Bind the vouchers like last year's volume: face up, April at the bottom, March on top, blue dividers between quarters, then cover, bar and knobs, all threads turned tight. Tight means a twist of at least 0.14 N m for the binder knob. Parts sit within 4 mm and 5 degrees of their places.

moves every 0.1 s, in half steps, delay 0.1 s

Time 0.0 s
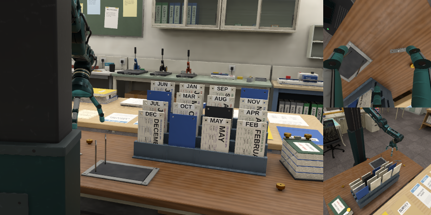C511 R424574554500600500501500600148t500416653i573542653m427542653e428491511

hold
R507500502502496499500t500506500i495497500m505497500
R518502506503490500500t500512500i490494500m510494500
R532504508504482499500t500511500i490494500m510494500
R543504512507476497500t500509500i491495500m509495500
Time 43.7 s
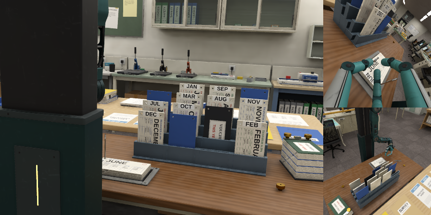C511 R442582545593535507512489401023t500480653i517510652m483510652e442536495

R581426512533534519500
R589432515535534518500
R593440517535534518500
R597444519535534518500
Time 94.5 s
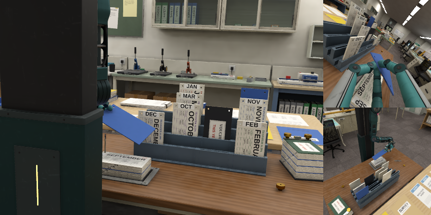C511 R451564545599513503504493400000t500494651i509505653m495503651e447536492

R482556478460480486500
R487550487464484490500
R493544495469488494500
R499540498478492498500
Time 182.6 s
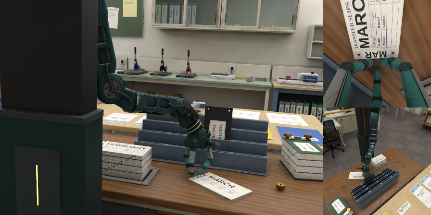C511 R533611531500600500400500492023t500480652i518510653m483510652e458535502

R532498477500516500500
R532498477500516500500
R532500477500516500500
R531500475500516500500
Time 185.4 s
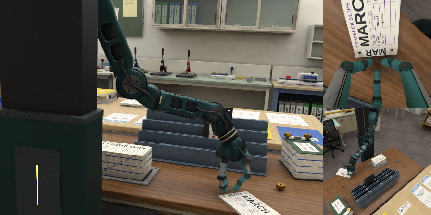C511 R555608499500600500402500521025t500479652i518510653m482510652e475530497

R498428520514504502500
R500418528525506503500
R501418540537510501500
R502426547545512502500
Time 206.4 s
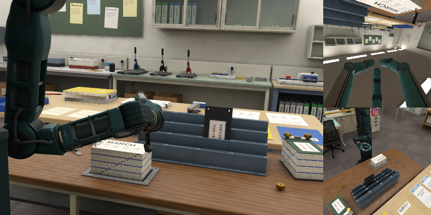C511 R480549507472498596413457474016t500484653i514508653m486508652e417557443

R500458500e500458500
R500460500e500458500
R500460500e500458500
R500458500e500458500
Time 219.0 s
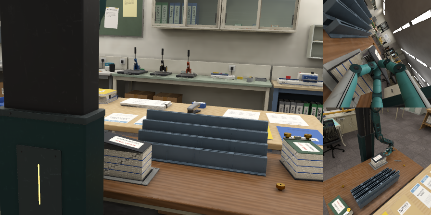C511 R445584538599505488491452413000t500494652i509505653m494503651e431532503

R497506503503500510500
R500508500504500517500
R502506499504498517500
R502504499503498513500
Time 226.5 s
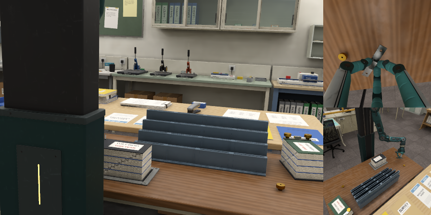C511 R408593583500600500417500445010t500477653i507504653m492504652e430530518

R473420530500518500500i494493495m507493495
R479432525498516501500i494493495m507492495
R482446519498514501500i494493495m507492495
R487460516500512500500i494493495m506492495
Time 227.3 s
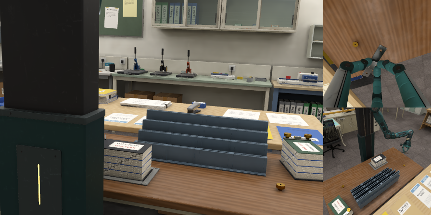C511 R401570591500600500408500462010t500477653i507504652m493504652e421523530

Ri496492496m506492495 B500500499
Ri496492496m506492495 B496500493
Ri496492496m506492495 B488500482
Ri496492496m506492495 B479500471
R501496494500500500500t500513495i496493496m506491495 B470501463
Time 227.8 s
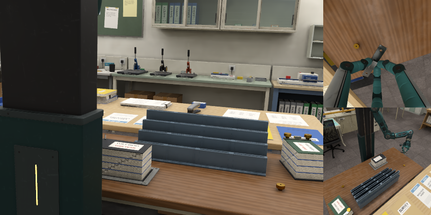C511 R404571591500600500406500465010t500477653i507504652m493504652e422523528

Ri496493497m505491495 B463501454
R501496494i496493497m505491495 B457501445
Ri496493497m505491495 B453502436
R500500500i496493496m505491495 B450502429
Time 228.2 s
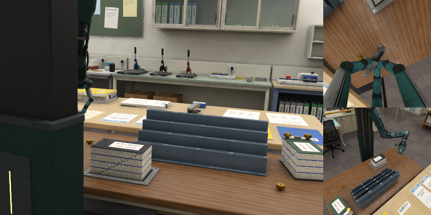C511 R416570580500600500402500479010t500477653i507504653m492504652e425523516

Ri496493496m505491495 B449503426
R500500500i496493496m505491495 B449503425
Ri496493497m505491495 B450503427
Ri496493497m505491495 B453503431
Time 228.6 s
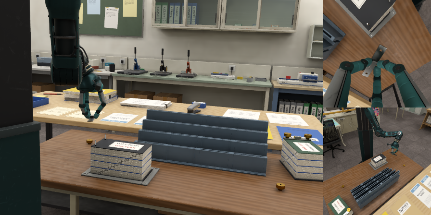C511 R432570562500600500400500501010t500477653i507504652m493504652e427523498

Ri496493497m505491495 B457502437
Ri496493496m505491495 B463502446
Ri496493496m505491495 B470501456
Ri496493496m505491495 B478501468
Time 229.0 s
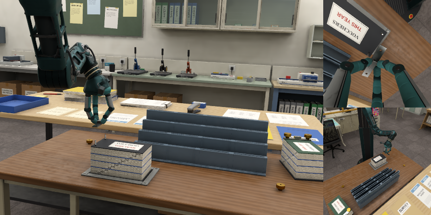C511 R442570543500600500402500520010t500477653i507504653m492504652e425523482

R500500503i496493496m505491495 B487500481
Ri496493496m505491495
R501502504t500513494i496493496m505491495
Ri496493496m505491495
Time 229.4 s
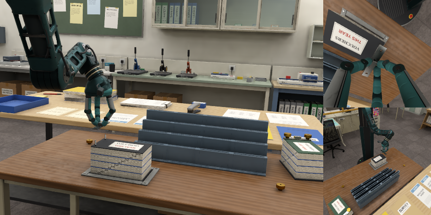C511 R444570537500600500403500526010t500477653i507504652m493504652e423523477

Ri496493496m505491495
Ri496493497m505491495
Ri496493497m505491495
Ri496493497m505491495
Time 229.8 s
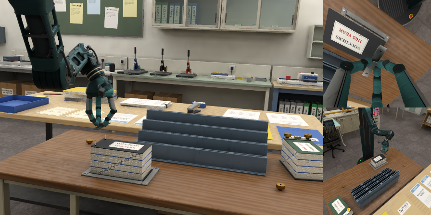C511 R445571538500600500403500526010t500477653i507504652m493504652e423523477

Ri496493496m505491495
Ri496493496m505491495
Ri496493496m505491495
R499502498i496493497m505491495
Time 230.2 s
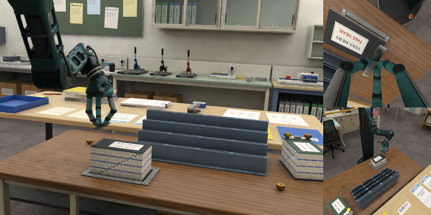C511 R445571538500600500404500526009t500477653i507504652m493504652e423523477

R497516497i496493497m505491495
R499532496i496493497m505491495
R500536497i496493496m505491495
R500528500i496493496m505491495
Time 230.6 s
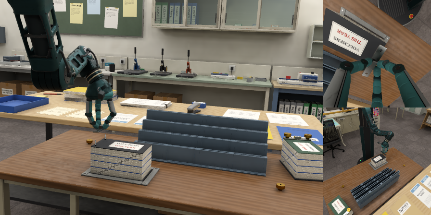C511 R445574537500600500404500526009t500477653i507504653m492504652e423523476

R500514500i496493496m505491495
R500504500i496493496m505491495
Ri496493497m505491495
Ri496493497m505491495
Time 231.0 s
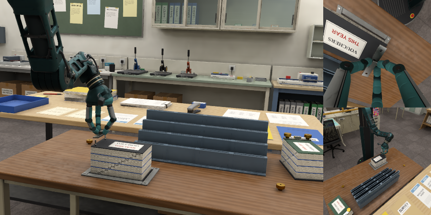C511 R445578537500600500404500526010t500477653i507504652m492504652e423524476

R500500500501500502500i496493497m505491495
R499502498502502506500i496493496m505491495
R499504498506502511500i496493496m505491495
R499504496506502513500i496493496m505491495
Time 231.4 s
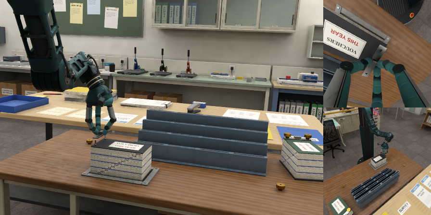C511 R444578537498600501404498527009t500477653i507504653m492504652e424524475

R499504496504502512500i496493496m505491495
R499506498503500507500i496493497m505491495
R500510500i496493497m505491495
R500510500i496493497m505491495
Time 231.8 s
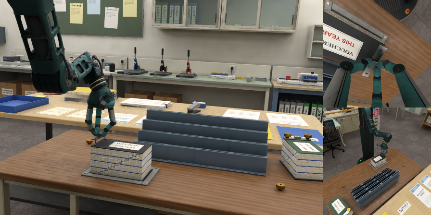C511 R444579537490599505404489527009t500477653i507504652m492504652e425525473

R500510500i496493496m505491495
R500510500i496493496m505491495
R500510500i496493496m505491495
R500510500i496493496m505491495
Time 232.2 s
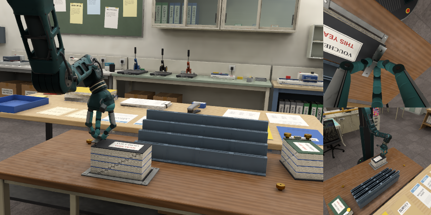C511 R444582537490599505404489527009t500477653i507504652m492504652e425525473

R500512500i496493496m505491495
R500510500i496493497m505491495
R500508500i496493497m505491495
Ri496493497m505491495
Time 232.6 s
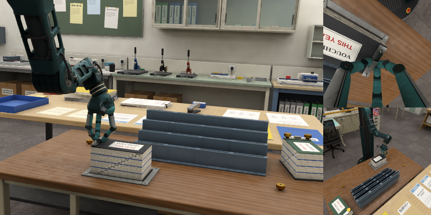C511 R444584537490599505404489527010t500477653i507504652m492504652e425525473

Ri496493496m505491495
Ri496493496m505491495
Ri496493496m505491495
Rt500509497i497495498m504494497
Rt500503499i499498499m501498499
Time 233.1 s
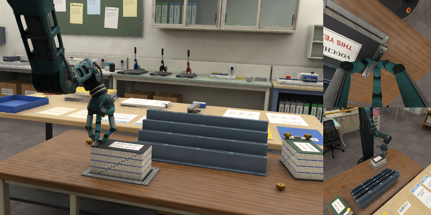C511 R444585537490599505404489527009t500477653i507504652m493504652e425525473

Rt500499500i501500500m499500500
R500502500t500499500i501501500m499501500
Rt500498500i502501500m498501500
Rt500497500i503502500m497502500
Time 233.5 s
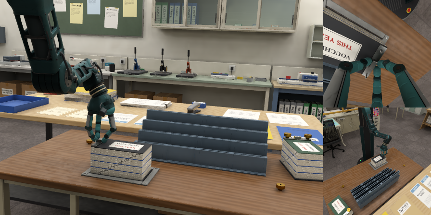C511 R444585537490599505404489527012t500476653i508505653m492505652e425525473

Rt500493500i508505500m492505500
Rt500487500i517510500m484509501
Rt500484500i516509500m485509501
Rt500485500
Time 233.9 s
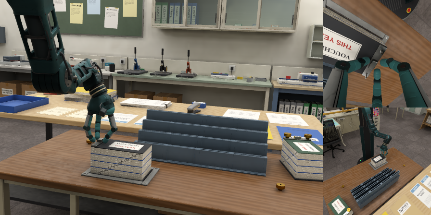C511 R444585537490599505404489527032t500469652i518511653m481511652e425525473

Rt500489500i505503500m495503500
R502502499
hold
Rt500499501
Rt500500501
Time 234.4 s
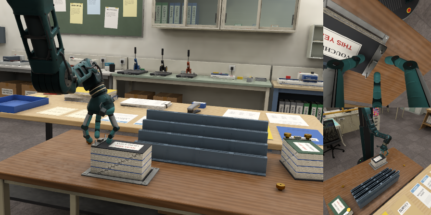C511 R444585537490599505404489527051t500458652i526515653m474515653e425525473

Rt500501501
Rt500502501
Rt500502501
Rt500503501
Rt500503500
Rt500504500
hold
Rt500503500
hold
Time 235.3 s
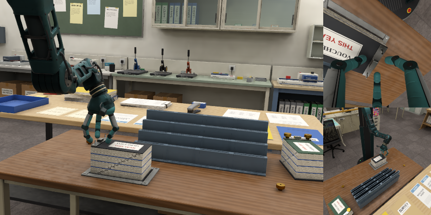C511 R444585537491599505404490527048t500463653i526515653m474515653e425525473

hold
hold
Rt500501499
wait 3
Rt500499500
hold
Rt500499501
Rt500499501
hold
Rt500498501
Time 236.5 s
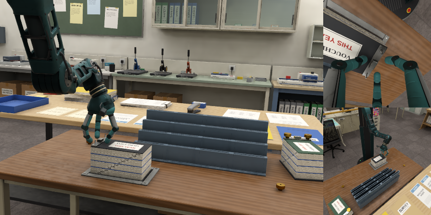C511 R444585537490599505404489527047t500464652i526515653m474515653e425525473

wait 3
Rt500498501
hold
Rt500497501
hold
Rt500497500
hold
Rt500497500
hold
Rt500497501
hold
hold
R500500500
R500490500
R503478500
R510462500500498500500t500502500
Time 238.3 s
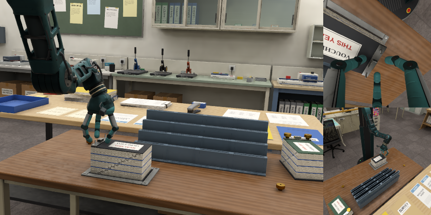C511 R444584536490599505404489527049t500461653i526515653m474515653e425525473

R519458498499492498500t500504500
R542470497499480496500t500506500
R562486497499472493500t500506500
R575498494498468491500t500505500
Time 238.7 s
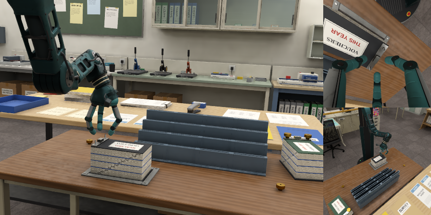C511 R448577536491600503403491520047t500465653i526515653m474515653e426525473

R576504493498466491500
R570508495498468491500
R560508495499472493500
R547506495501478494500
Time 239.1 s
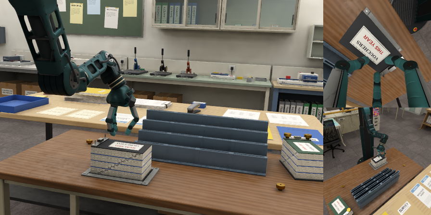C511 R464577535496600500400496497044t500469653i526515653m474515653e431526471

R535504495501484494500
R519502498
hold
hold
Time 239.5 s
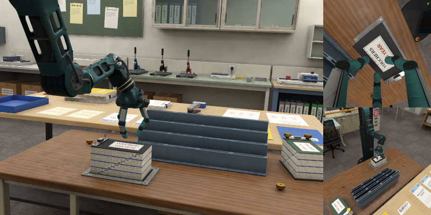C511 R472578534500600500401500484044t500470653i526515653m474515653e433526469

hold
B502500503
B509500513
B518500526
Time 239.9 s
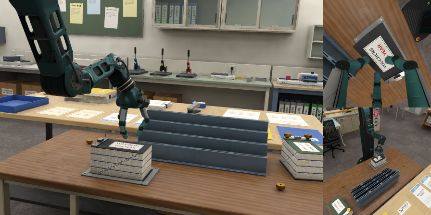C511 R472578534500600500401500484044t500470653i526515653m474515653e433526469

R501502504500498500500 B527501540
B535502552
B542503562
R501502504 B547503568
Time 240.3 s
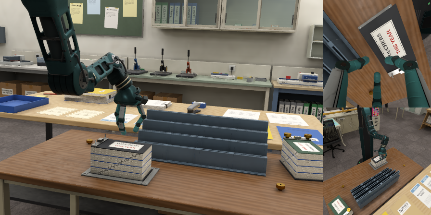C511 R468578547500600501404500474044t500470653i526515653m474515653e436526479

B551504573
R498500501 B554504577
B555505579
B555505578
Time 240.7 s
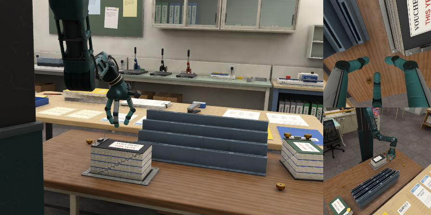C511 R456578573500600500411500454044t500470653i526515653m474515653e439526499

B553504574
B549504567
B545503562
B539503553
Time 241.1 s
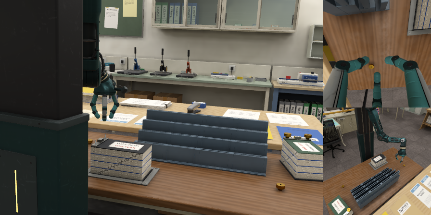C511 R438578597500600500424500435044t500470653i526515653m474515653e437526520

B531502542
R500498497 B523502531
B514501518
R502498496
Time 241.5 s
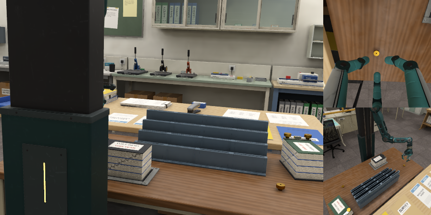C511 R424578609500600500434500425044t500470653i526515653m474515653e434526533

hold
R502498496
hold
hold
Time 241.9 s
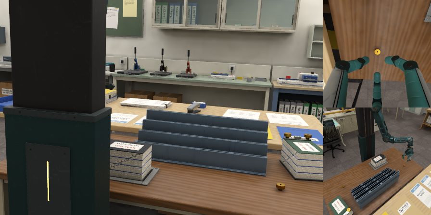C511 R423578609500600500434500425044t500470653i526515653m474515653e434526534

R500504503 B500500500
R498518501
R496532498
R494548499
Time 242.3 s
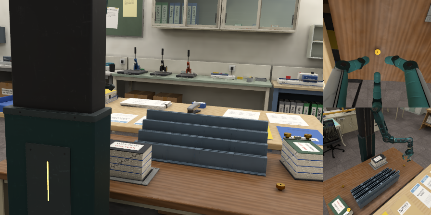C511 R423580610500600500434500425044t500470653i526515653m474515653e434526534

R493558501500498500500
R493562503
R494558502
R497552500
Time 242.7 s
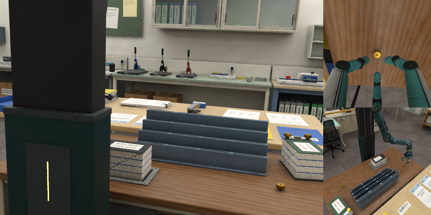C511 R422591610500600500435500424044t500470653i526515653m474515653e433525535

R499544498
R500534500
R500528500
R500516500
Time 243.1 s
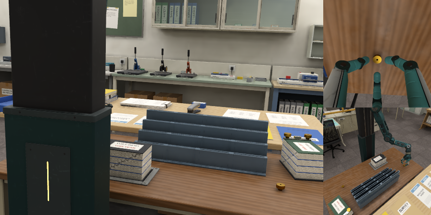C511 R421601610500600500435500424044t500470653i526515653m474515653e432524537

hold
R500500500
hold
R502502499t500503500i497499500m503499500
R502510499t500505499i496498499m504498499
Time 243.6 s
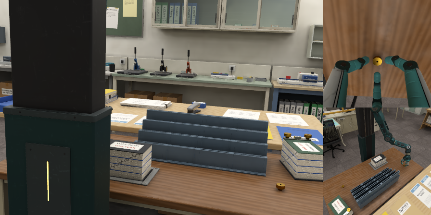C511 R421603610500600500435500424044t500470653i526515653m474515653e432524538

R500520497t500503500i498499500m502499500
R499524498t500501500
R499522498
R500516500
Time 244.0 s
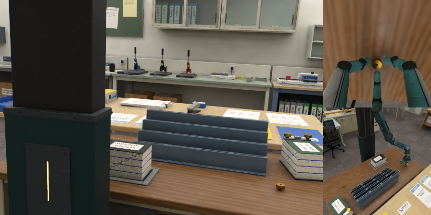C511 R421607609500600500435500424038t500473653i524514652m476514652e432523539

R500512500
hold
hold
hold
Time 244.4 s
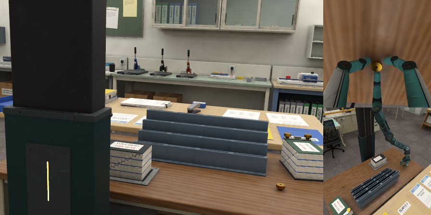C511 R421609609500600500435500424038t500473653i524514652m476514653e431522541

Rt500506500i496497500m504497500
hold
Rt500506500i496497500m505497500
Rt500506500i495497500m505497500
Rt500506500m505497500
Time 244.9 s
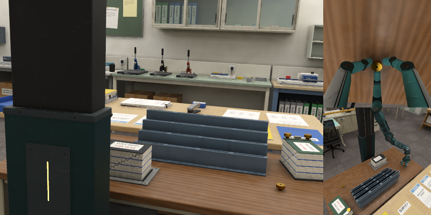C511 R421609609500600500435500424029t500479653i520512653m480512653e431522541

Rt500506500i495497500m505497500
Rt500502499i499499499m502499499
Rt500505497i494496497m507496497
Rt500510495i489494494m512493494
